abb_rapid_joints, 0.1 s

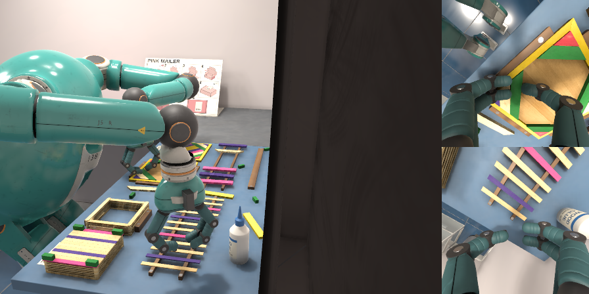R joints 71 104 -50 99 102 -80 -11, 456 -484 870, 1 1 -100, 88 47 1, 20, tips 0 -19 129, 12 18 131, -12 18 131. L joints 104 32 -75 131 -100 95 155, 281 -4 809, 2 2 -100, 83 55 3, 13, tips 0 17 130, 12 -13 131, -12 -13 130. Torso joints 386. Base. Camera 522 -1040 1272, 1 94 -34, 100 -1 0
T_ROB_R: MoveAbsJ [70.7,104.4,-50.4,99.0,102.3,-80.1,-11.3], vmax, fine, tool0;
T_ROB_R: g_MoveTo 19.8;
T_ROB_R: Set_thumb [0.0,-18.9,129.2];
T_ROB_R: Set_index [11.5,18.1,130.9];
T_ROB_R: Set_middle [-11.5,18.0,131.0];
T_ROB_L: MoveAbsJ [103.5,31.5,-75.5,131.0,-99.9,94.5,154.6], vmax, fine, tool0;
T_ROB_L: g_MoveTo 13.2;
T_ROB_L: Set_thumb [0.0,17.3,129.8];
T_ROB_L: Set_index [11.5,-13.0,130.6];
T_ROB_L: Set_middle [-11.5,-13.0,129.7];
Set_torso [386.0];
Set_base [0.0,0.0,0.0];

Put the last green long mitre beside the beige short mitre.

T_ROB_R: g_MoveTo 20.0;
T_ROB_R: Set_thumb [0.0,-19.1,129.3];
T_ROB_R: Set_index [11.5,17.5,130.9];
T_ROB_R: Set_middle [-11.5,18.1,130.9];
T_ROB_L: MoveAbsJ [103.5,31.5,-75.5,130.9,-99.9,94.6,154.6], vmax, fine, tool0;
T_ROB_L: g_MoveTo 20.8;
T_ROB_L: Set_thumb [0.0,20.5,129.9];
T_ROB_L: Set_index [11.5,-17.4,130.9];
T_ROB_L: Set_middle [-11.5,-17.5,129.9];
Set_base [-0.1,-0.1,0.0];
